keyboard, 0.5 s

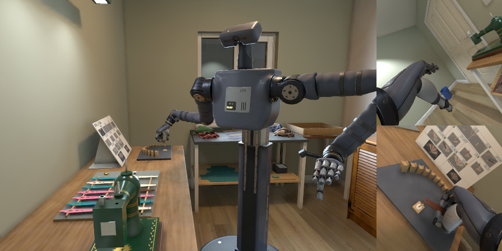R -191 389 1706, 1 100 0, -93 1 -37, 6, tips 18 32 106, 18 61 108, 7 44 70, -10 41 62, -21 39 57. L 394 306 690, -43 70 -57, 42 72 56, 96, tips 15 12 123, 21 -106 124, 4 -106 125, -13 -107 122, -28 -104 102. Base. Camera 459, 0 16 99, 100 1 0

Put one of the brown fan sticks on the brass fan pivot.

R> d2 f5 w1 k1 j1 x2
